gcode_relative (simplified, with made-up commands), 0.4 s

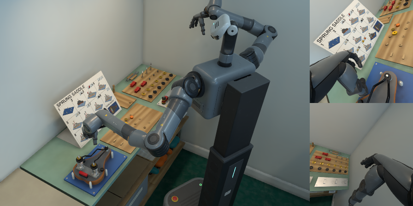R 550 -253 501, 0 0 -100, 100 0 0, 96, tips 17 -13 122, 29 106 123, 6 107 125, -18 107 121. L 323 596 136, -7 0 -100, -100 6 7, 19, tips 17 -22 108, 26 -71 109, 6 -44 75, -13 -40 66. Base. Camera -789 953 1287, 65 -44 -62, -54 -84 3

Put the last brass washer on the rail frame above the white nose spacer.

T2 G91 G1 X47.2 Y-73.3 Z-22.5 A-0.2 B-1.1 C6.2 S18.8
